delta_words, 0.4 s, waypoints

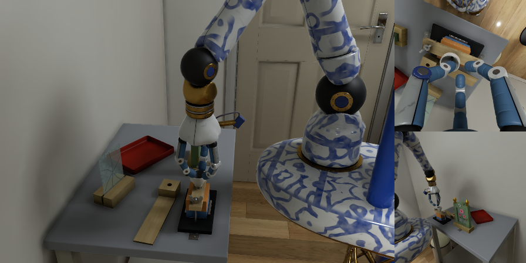R 6 469 720, 1 100 6, -26 6 -96, 18, tips 0 -17 147, 15 9 147, -15 9 147. Base. Camera 608, 0 46 89, 100 0 0

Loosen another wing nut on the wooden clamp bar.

R right 3 up 2 away 20 tipnear 2 cw 50 tipleft 2 close 1t500500500i500500500m500500500 B500500500
